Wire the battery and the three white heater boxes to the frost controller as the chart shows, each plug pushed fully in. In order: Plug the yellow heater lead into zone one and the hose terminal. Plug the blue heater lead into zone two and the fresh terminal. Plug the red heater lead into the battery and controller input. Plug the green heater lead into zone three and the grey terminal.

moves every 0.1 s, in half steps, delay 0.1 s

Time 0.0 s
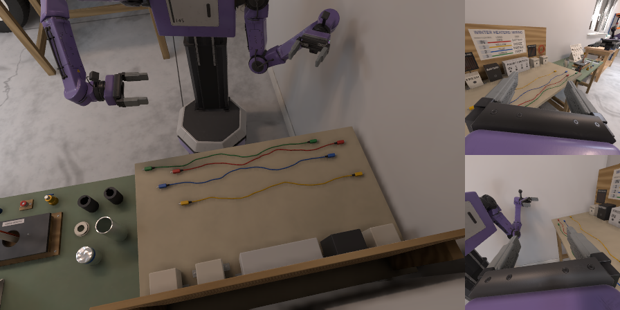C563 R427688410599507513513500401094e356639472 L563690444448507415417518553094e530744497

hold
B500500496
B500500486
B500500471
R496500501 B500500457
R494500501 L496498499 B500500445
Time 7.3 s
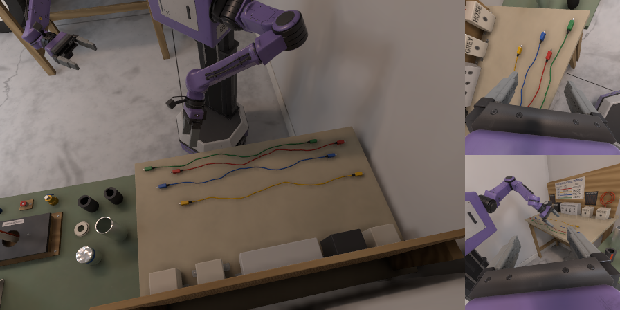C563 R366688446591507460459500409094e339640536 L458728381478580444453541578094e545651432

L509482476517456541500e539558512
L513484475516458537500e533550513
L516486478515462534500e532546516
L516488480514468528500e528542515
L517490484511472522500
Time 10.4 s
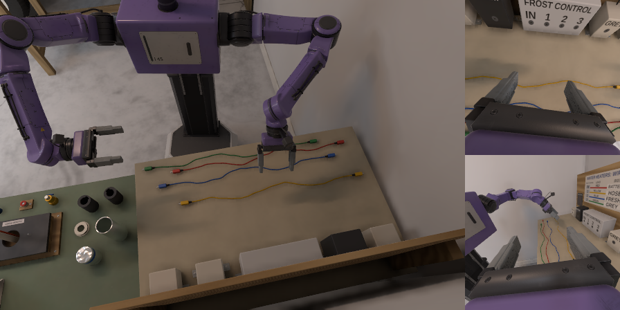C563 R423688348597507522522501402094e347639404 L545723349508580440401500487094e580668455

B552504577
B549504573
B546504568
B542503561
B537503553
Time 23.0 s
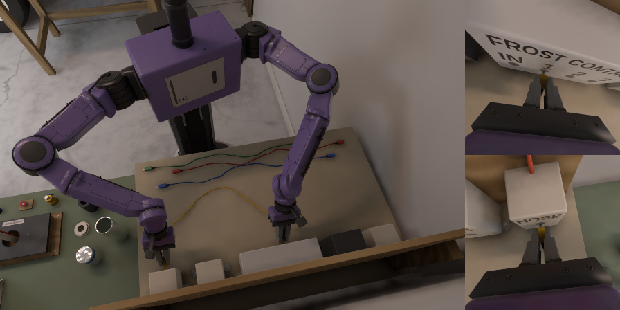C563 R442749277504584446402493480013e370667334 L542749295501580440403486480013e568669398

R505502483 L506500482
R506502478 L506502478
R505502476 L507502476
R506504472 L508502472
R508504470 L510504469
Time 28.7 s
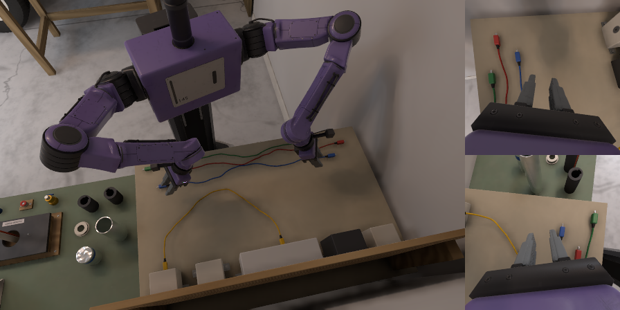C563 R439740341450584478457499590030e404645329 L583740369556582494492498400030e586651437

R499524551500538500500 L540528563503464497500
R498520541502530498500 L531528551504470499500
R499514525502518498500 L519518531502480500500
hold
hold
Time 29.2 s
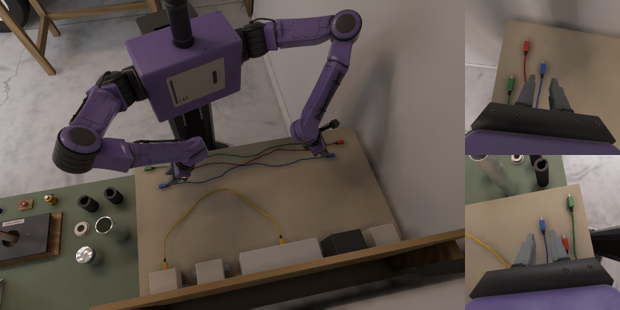C563 R439745350447584490481499598030e408646328 L590745381557582509516500401030e587654440

hold
L500500500
R498500500 L502502500
R487522497 L515522501
R472548492498502500500e489534488 L531546502502498500500
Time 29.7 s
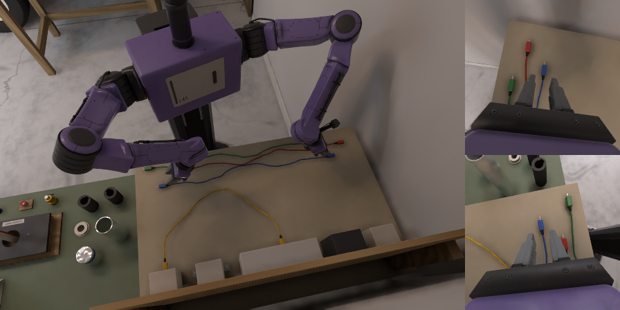C563 R438746350447584491481499598030e408646328 L591746381557582510517500401030e587655440

R465562489e486544484 L539558502
R467556489e485540487 L537554500500498500500
R476544491e488530490 L529542502
R481534496e491524494 L522532506
R487520499 L513520505
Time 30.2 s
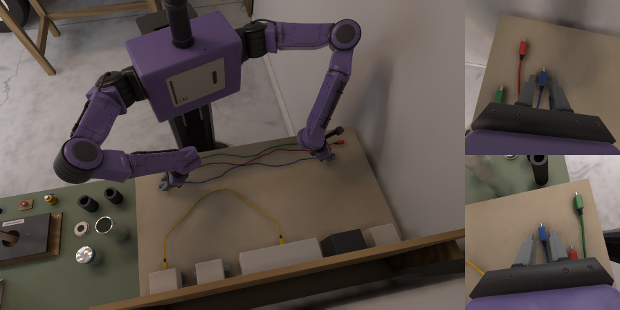C563 R431758348447584491482499598030e405655325 L599758382557582511518501402030e588661438

R494508499
hold
hold
R500500500500500500470 L502500500500500500470
hold
hold
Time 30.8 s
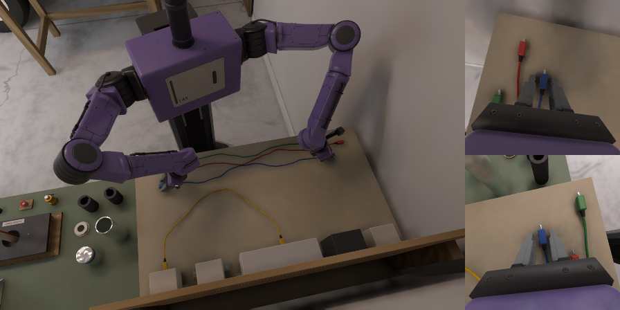C563 R431759348447584490482500598013e405656325 L600759382557582511518500402014e588661438

L500500500
R507492494500498500500 L502494491502504500500
R524474479500490500500 L509480474502514498500
R545454462498482498500 L514462450503524497500
R566440447497474497500e512466510 L520448432503534497500
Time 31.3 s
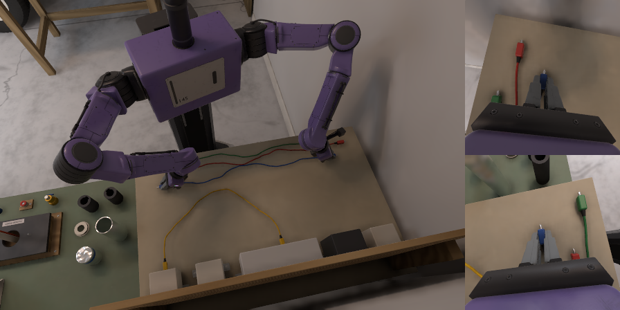C563 R433756346448584488478500598013e406653326 L601757379558581509513501401013e588660437

R578440445497468497500e522472510 L523446424505540497500
R583454450497462497500e532486506 L525454425503542497500
R587472457497458497500e539496502 L523468434505542497500
R590486463497456497500e545508499 L521478444503542497500
R595490466497456497500e545514499 L518484451505542497500
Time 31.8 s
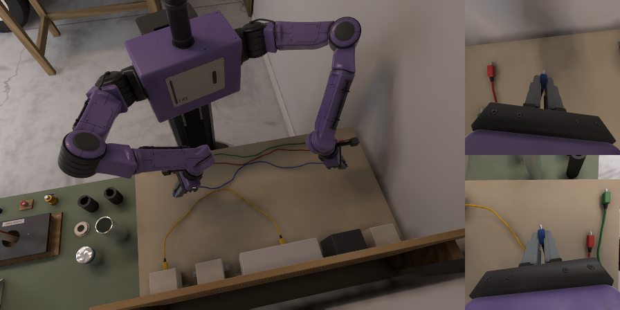C563 R452745334455585473452502587013e413649327 L606747363560580493481506402013e586656434

R595494466497456495500 L517488454503542497500
R595494466497454495500 L517490454505544497500
R595496466499454494500 L519492453503542497500
R595494466499454494500e526526497 L519494453503542497500
R595496466497454495500e523532495 L519494453503542497500
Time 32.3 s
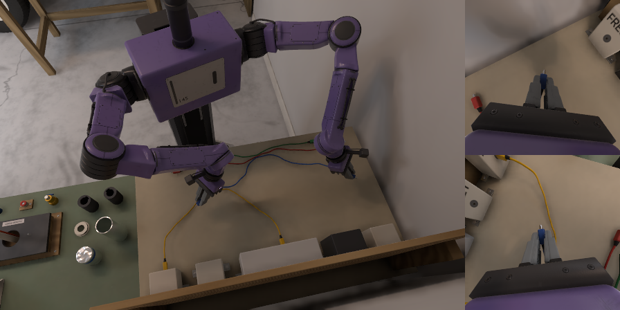C563 R474744326470586458424505565013e423654327 L610744351556579476449510414013e587656435

R595496466497454495500e522534495 L519494453505542497500
R595496466496454493500 L516492452505542497500
R595494466496456493500 L516494452505542497500
R595494464496456493500 L516492452503542497500
R595494466497454495500e520536500 L519494453503544497500
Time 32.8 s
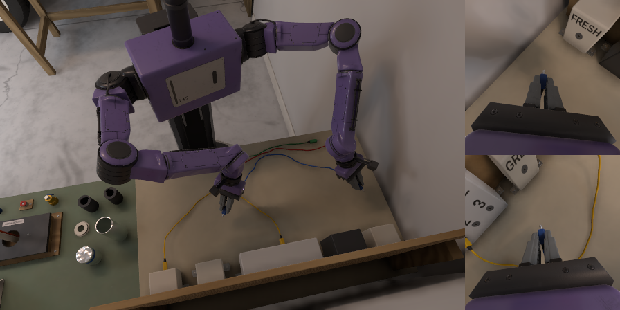C563 R497742318490586449406509534013e429661327 L614743340548579462424516437013e586657433

R595494466497454495500 L519496453503544497500
R593498464497454495500 L517500454505542497500
R585504457497454495500 L516504452505540497500
R573514450499458494500e506540499 L515512446503536497500
R555528439499466494500e502544498 L515524437502528498500
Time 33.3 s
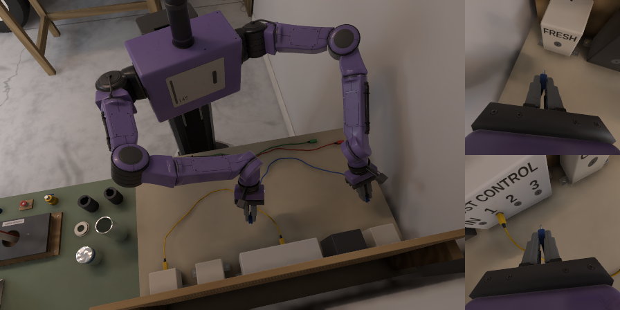C563 R518742309511585448401511498013e433669327 L619743329535580451408520466013e586660427

R536536437499474494500e497542497 L515532436502520498500
R521538443497482497500 L511534445502516498500
R509530457497488497500 L508528460
L502514481500506500500
L501504496
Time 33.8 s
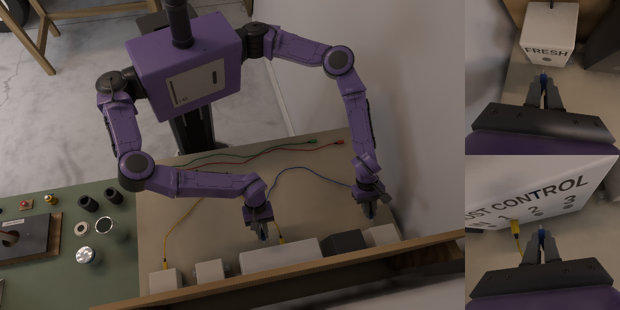C563 R525749297522584450403514481013e433675327 L622750316529581448404521480013e582670417

R498500500
hold
hold
hold
hold
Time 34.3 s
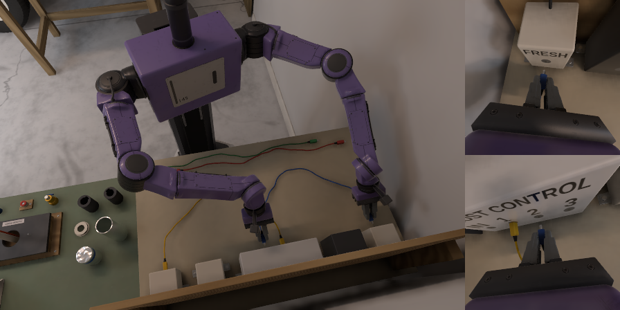C563 R525749297522584450403514481013e433675327 L622750316528581448404521481013e582670417

R500500498 L499498496
R501500494 L500498492
R504500489 L501498487
R503500487 L503498485
R503500487 L501498485
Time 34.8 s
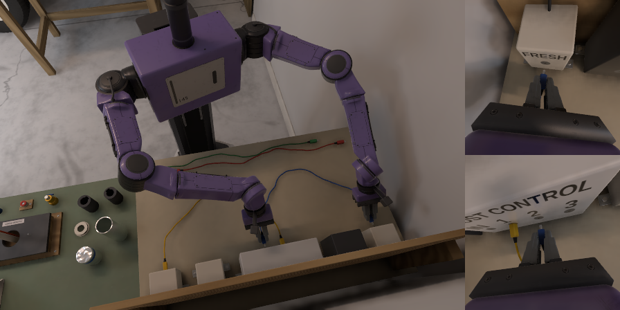C563 R525749296522584450403514481013e434676328 L622749315528581448404521481013e581671415

R501500487 L501500487
R501500487 L502500489
R501500487 L504498489
R503500487 L501500487
R503500487e502510502 L501500485
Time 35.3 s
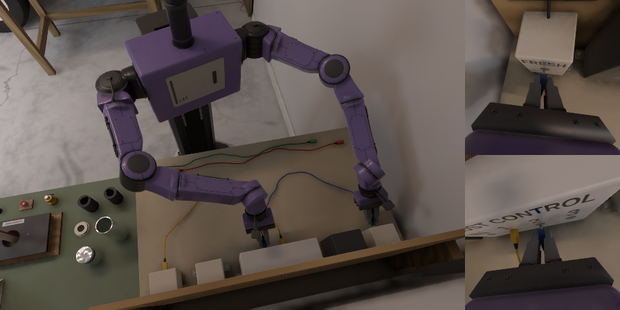C563 R526749293522584450403514481013e435676328 L622749312528581448404521481013e580673412

R503502483500500500500 L503502483
R502502481 L504502481
R504502479 L506504478
R505504476 L505504476
R504504472 L506504472
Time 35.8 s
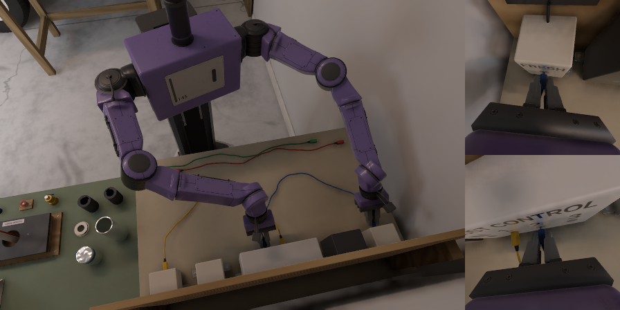C563 R526749292522584451403514480013e435678328 L623749311528581449404521481013e577675409

R506504468 L506506468
R505506466 L506506470
R501506496500500500500 L503506493
L503506493498500498500
hold
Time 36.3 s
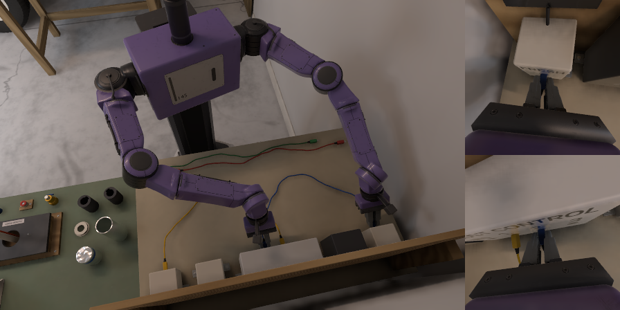C563 R526749290522585451403514481013e435677328 L623749310528581448404521481013e578674409

hold
hold
R501506494 L502506489
R499504496498500500500 L502504491
R500504500 L501504496
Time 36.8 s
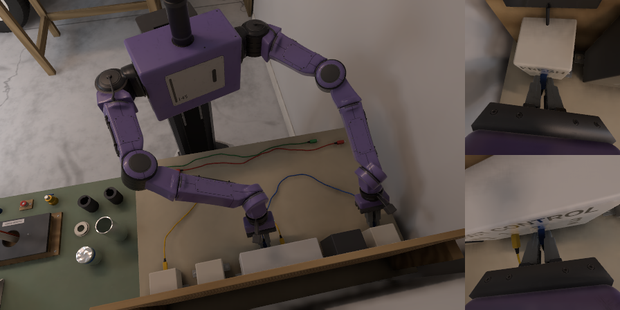C563 R526749290523584451403515480013e435677328 L623749310528581449404521481013e578674409

R498504502 L500504498
R497504507 L500504502
L498504502
hold
R497504507 L498504502500500500500
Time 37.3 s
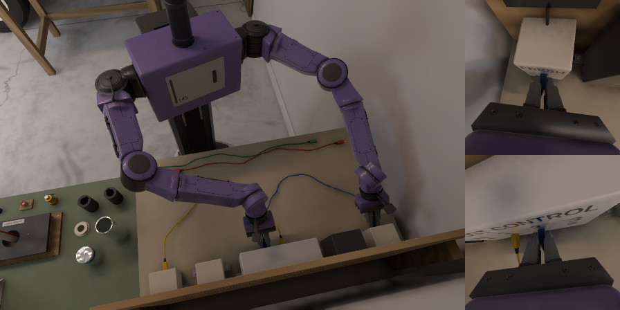C563 R526749291523583450403515480013e435677328 L623749310528581448404521481013e578673410

hold
hold
R500500500500500500500 L500500500500500500500
hold
hold
hold
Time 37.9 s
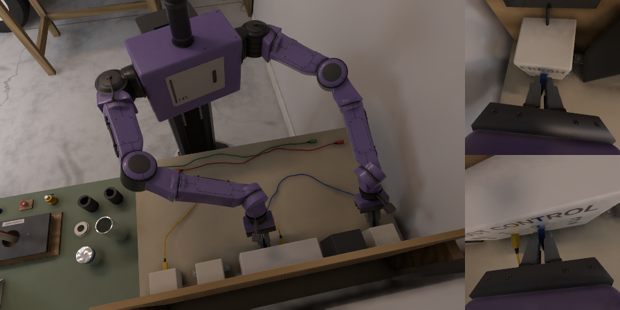C563 R526749291523583449403515480013e435677328 L623749310528580448404521480013e578673410

R500500500500500500517 L500500502500500500517
hold
hold
hold
R498498502 L498496500
R496482519502504502500 L495480515500498500500
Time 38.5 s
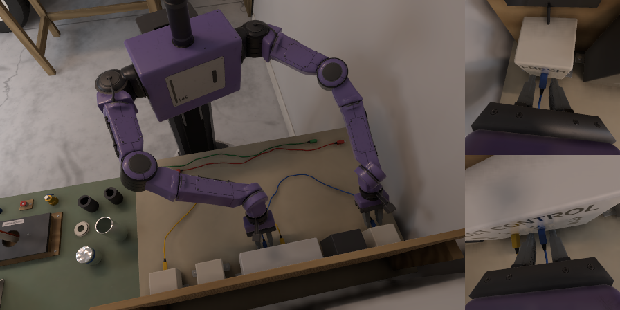C563 R526749291523583449403515480030e435676328 L623749310528580448404521480030e579673411

R490460539503508503500 L493460536500494500500
R480444559503514503500 L490446559498486500500
R466442573502520502500e485456495 L485444575498480502500
R452456573503530503500e489460498 L482458579497470503500
R441476568503538503500e490462500 L482478577497464503500
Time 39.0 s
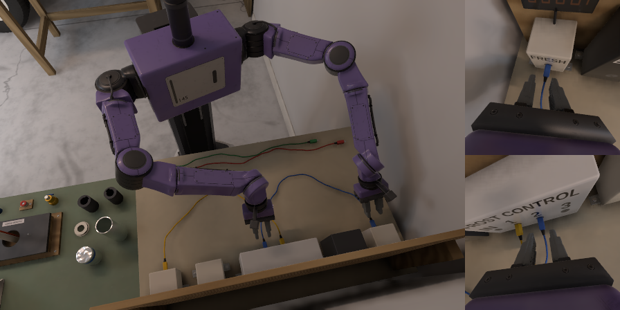C563 R522740302517584449401514490030e432668327 L621740321533580449406520471030e584659423

R432492564503542505500e497466503 L481494574495458503500
R430500564503544505500e499468504 L483502575495458505500
R428500566504544507500e501466506 L482502577495456505500
R426500567504544507500e506464509 L482502579497456505500
R424500567503544505500e504462509 L482502577497456503500
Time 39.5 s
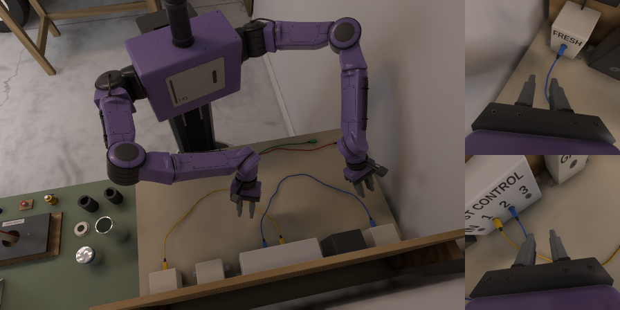C563 R507738317497586448403511523030e432659328 L616738338545579459420515442030e586653435

R424502567503544505500e506462511 L482502577497456503500
R426502567503544505500e509462512 L481502576497456503500
R426500567504544507500e509462514 L482502577495456503500
R426500567504544507500e507464515 L482504577495456503500
R426500567504544507500e505464515 L482504579497456503500
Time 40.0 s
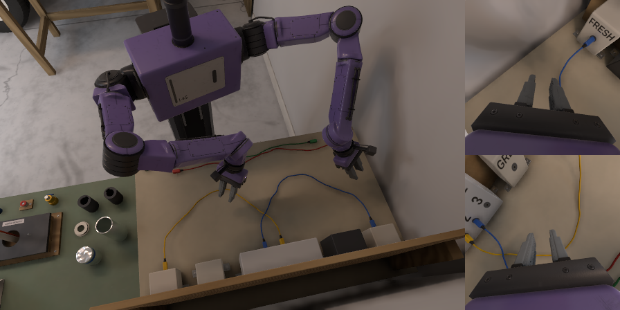C563 R489738332477586454416507554030e433651331 L612739356555579473444511418030e587651443

R426502567503544505500e503466514 L484502577497458503500
R426500567503544505500e501468514 L482502577497456503500
R426500567503544505500e496470511 L482502577497456503500
R426500567503544505500e494474509 L482504577497456503500
R426502567503544505500e493478508 L484506577497456503500
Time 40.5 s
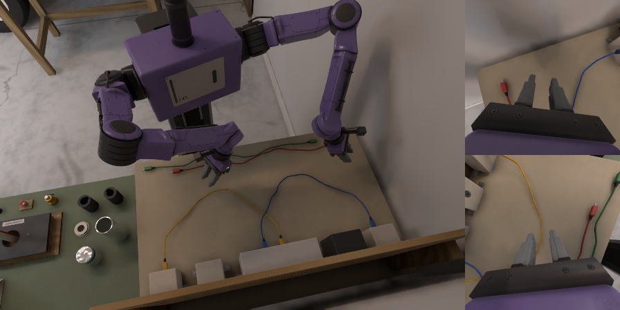C563 R472738348461586467439503580030e432643334 L608739374560580489475506403030e588651451

R426506567503544505500e493484506 L483510575495456503500
R430514564503544505500e492492502 L483518575495456503500
R432522564503544505500e493502497 L482524571497458503500
R442526555503538505500e494510493 L484528561497462503500
R454526542503530503500 L490524547498468502500
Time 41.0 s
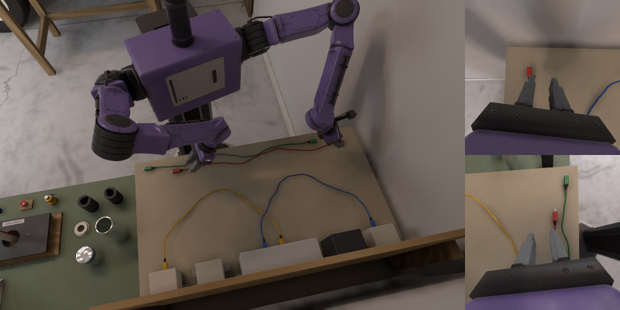C563 R456741363449585484470500595030e431642334 L604743391558581506508501400030e588655458

R471518527503520503500 L494516530498480502500
hold
R497502503
hold
hold
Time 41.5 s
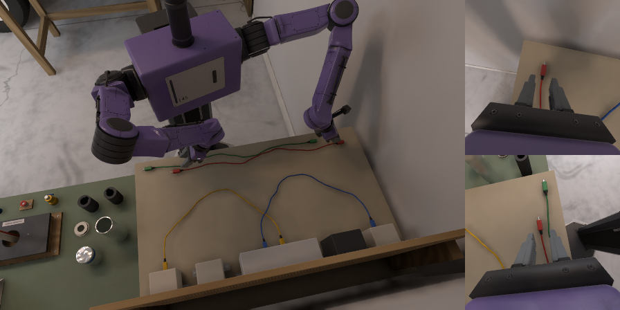C563 R451744367446584491481499598030e430643333 L603746396556582511520500402030e588656459

R500500500
hold
hold
hold
R486528491500500498500 L517526503
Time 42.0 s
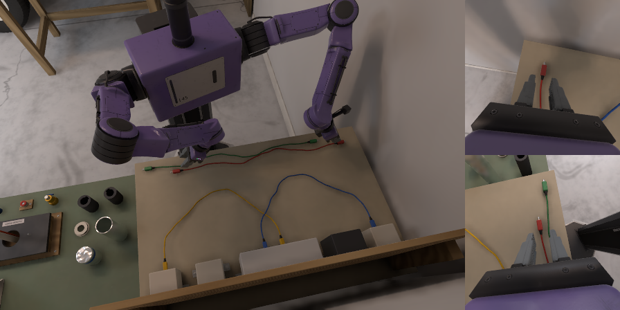C563 R451744367446584491481499598030e430643333 L603746396556582512520500402030e588656459

R472556481 L532550506
R465568479500502498500e487544476 L538560506
R468558482498502498500e488540480 L533550503500502498500
R473544489 L525538503
R478534494 L519528504
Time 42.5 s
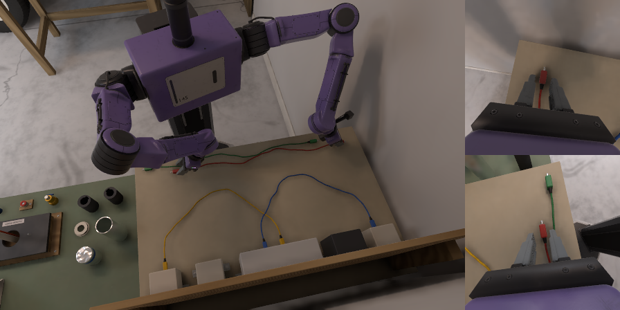C563 R445756363447584491482500598030e429651329 L610757397557581512519500402030e590660456

R487518499 L511516504
R496508499
hold
hold
hold
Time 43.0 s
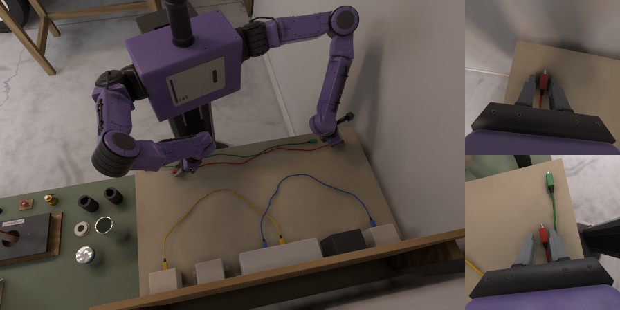C563 R444758363447584491482499598030e428652329 L611759398557581511519500402030e590661456

hold
L499498496
L497498495
hold
hold
hold
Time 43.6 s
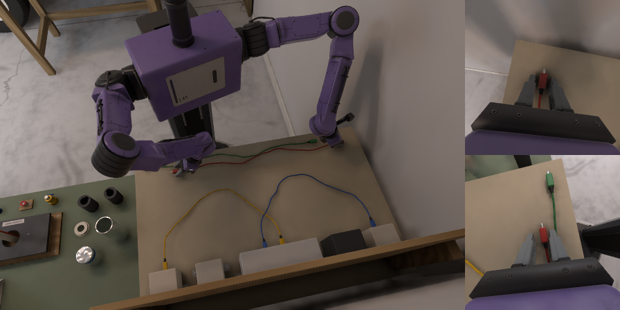C563 R444758363447584491482499598030e428652329 L611759397557581511519500402030e590661455

R494508499
R493510497
hold
R493510497498500500470 L500498500500500500470
hold
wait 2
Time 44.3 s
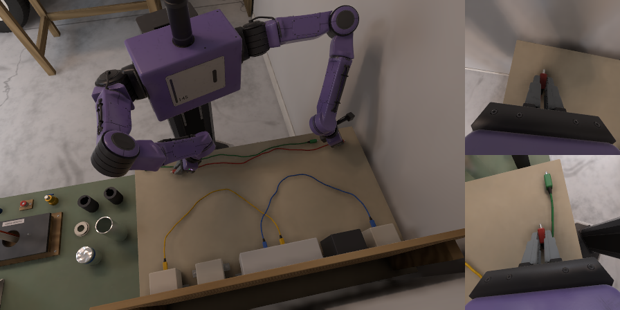C563 R443758364447584492482499598013e428653329 L611759398557582511519500402013e590661455

R499506488498498498500 L498498490
R513492473498494498500 L496484470500506500500
R533474454495488497500 L493466446500514500500
R557454441495484495500e496468509 L488452423500524500500
R575444439495478495500e500470510 L485448411500528502500
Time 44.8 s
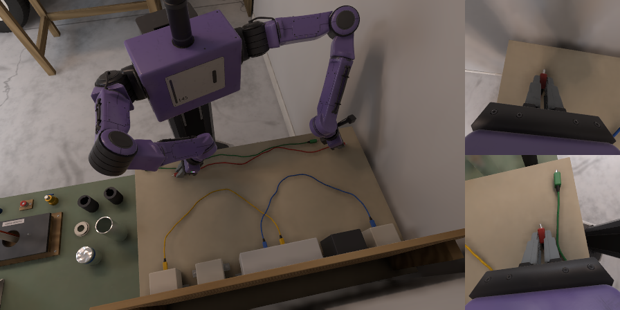C563 R448754357449585487476501597013e427649330 L610754389558581507511500401013e589658451

R586452443494472493500e510480510 L482454414500532502500
R591466448494464491500e523490512 L479466421500536502500
R597480455494460491500e533502509 L478478427498540500500
R602488458494458489500e535508509 L475486432498542500500
R606492461494458489500e536518507 L474492436498542500500
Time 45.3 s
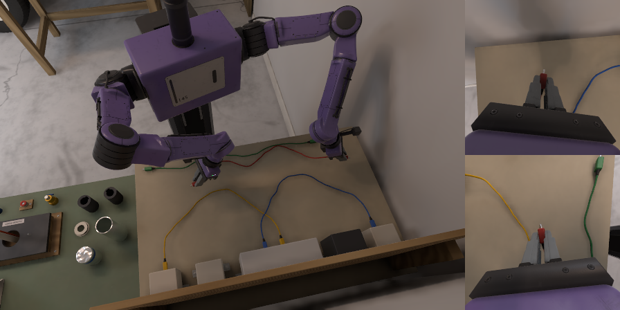C563 R470746345460587471451507587013e432647332 L605746370557582490482500402013e588654444

R606492461491458488500e532522506 L474492436498542502500
R606494461492458490500 L474494436498540502500
R606494461493458487500 L472492434498540502500
R606494461493456487500 L472494436500542500500
R604494460493456487500e518532498 L472492434498542500500
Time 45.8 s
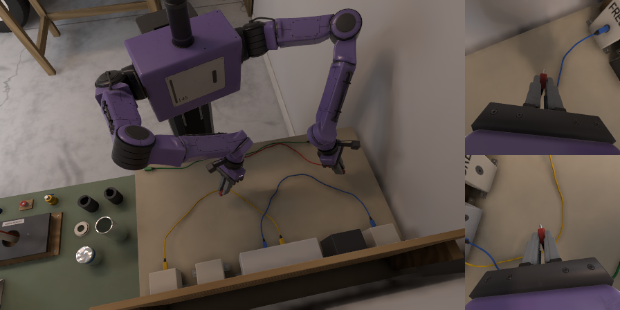C563 R495745336480588456426516565013e439652333 L599744355549582472451499413013e587653439

R604494462494456489500e518538498 L472494436498542500500
R606494459494458489500e518542498 L474494436498540502500
R606494461493458487500 L474494436498542502500
R606494459491458488500 L474492434498542502500
R606494459491456488500 L472492436498542500500
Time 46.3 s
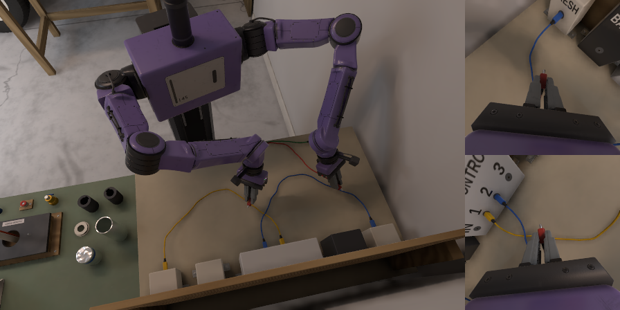C563 R519743326503586449410525536013e444661334 L593743340536583457425498434013e586653434

R606492461493456487500e517538505 L472492434498540500500
R606492461493456487500e515540505 L472494436500540500500
R604494460493458487500e518540508 L476498436500540502500
R597500455493458487500e521538510 L480502435500540502500
R585510449493460487500e514540507 L486512435498536502500
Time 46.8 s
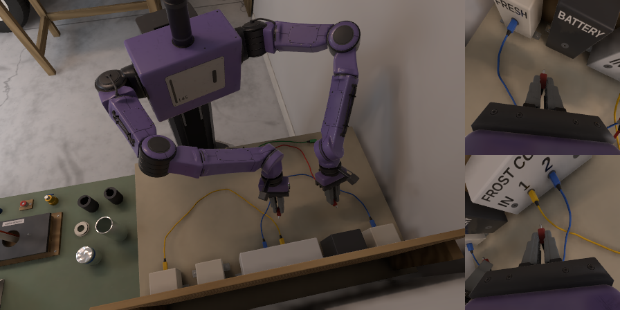C563 R544742317527582450406533503013e450670336 L587742325520583448408498462013e584655426

R563524442494466489500e509542506 L494522434498530500500
R542534438496474491500e507544505 L500534434498524500500
R523536444496480493500e502538502 L504534442498518500500
R511530455497486495500 L507528456498512500500
R505518474 L505518476
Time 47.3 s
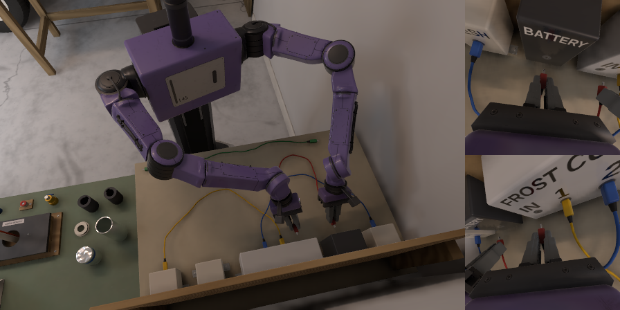C563 R554749304541579454409538483013e451679337 L587749310509582444402497480013e581663415

hold
R500500500 L500500500500500500500
R498500500
hold
hold
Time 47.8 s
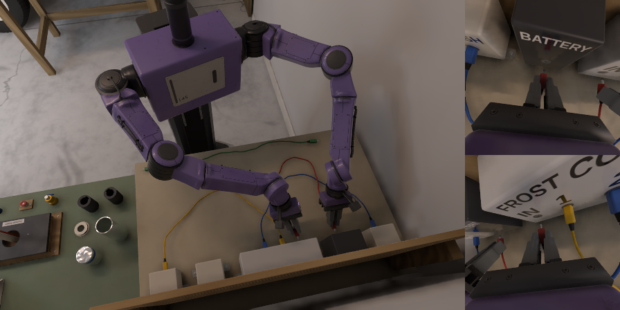C563 R554749303542578454409539482013e451679337 L587749309509582444402497481013e580665414

hold
L500500502
hold
R500500498 L500500502
hold
hold
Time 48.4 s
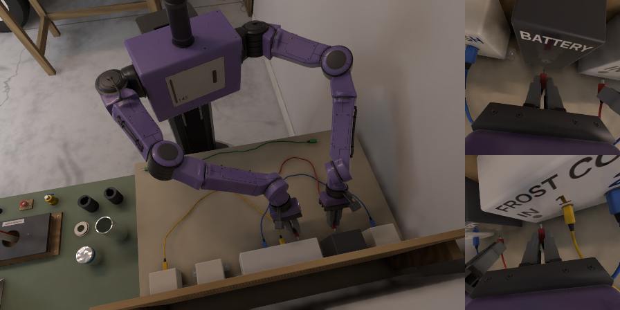C563 R554750302542578454409538482013e452679337 L588750309509582444402497481013e580665414

hold
hold
R502498498 L501498496
R505498495 L500498492
R507498492 L499498488
R506500491 L501500485
